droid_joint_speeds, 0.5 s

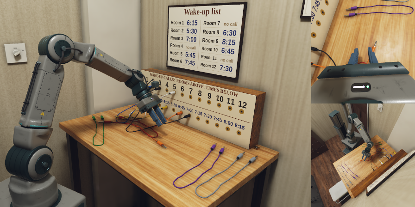R joints -7 19 -24 104 -39 55 99, 514 -246 87, -1 -64 -77, -100 4 -1, 29. Torso joints 304. Camera -378 -719 497, 83 47 -31, 49 -87 2

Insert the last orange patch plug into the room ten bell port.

[0.03, 0.20, -0.10, -0.10, 0.23, 0.31, 0.42, 0.74, 0.000]
